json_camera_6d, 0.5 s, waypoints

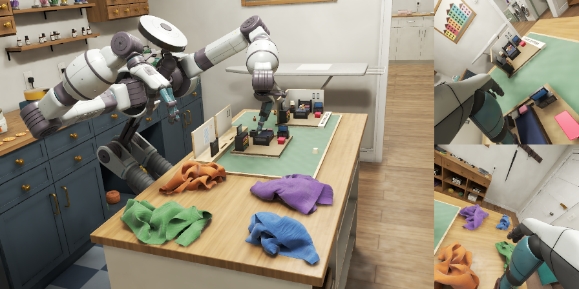R -185 -101 1407, 8 94 34, 68 20 -71, 119, tips 21 -14 152, 30 130 154, 6 130 155. L 206 -100 1915, -16 89 42, -30 36 -88, 83, tips 22 12 152, 22 -128 153, 9 -54 92. Base. Camera 670, -7 -94 -34
{"right": {"position": [-0.185, -0.101, 1.407], "rotation": [0.730, -0.290, 0.619, 0.678, 0.198, -0.708], "gripper": 0.119, "thumb": [0.021, -0.014, 0.152], "index": [0.030, 0.130, 0.154], "middle": [0.006, 0.130, 0.155]}, "left": {"position": [0.206, -0.100, 1.915], "rotation": [0.941, 0.266, -0.211, -0.300, 0.362, -0.882], "gripper": 0.083, "thumb": [0.022, 0.012, 0.152], "index": [0.022, -0.128, 0.153], "middle": [0.009, -0.054, 0.092]}, "base": [0.000, 0.000, 0.000]}

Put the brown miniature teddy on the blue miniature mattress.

{"right": {"position": [-0.185, -0.101, 1.407], "rotation": [0.730, -0.290, 0.619, 0.678, 0.198, -0.708], "gripper": 0.119, "thumb": [0.021, -0.014, 0.152], "index": [0.030, 0.130, 0.154], "middle": [0.006, 0.130, 0.155]}, "left": {"position": [0.208, -0.107, 1.925], "rotation": [0.941, 0.263, -0.213, -0.300, 0.361, -0.883], "gripper": 0.075, "thumb": [0.022, 0.005, 0.153], "index": [0.022, -0.119, 0.154], "middle": [0.009, -0.055, 0.092]}, "base": [0.000, 0.000, 0.000]}
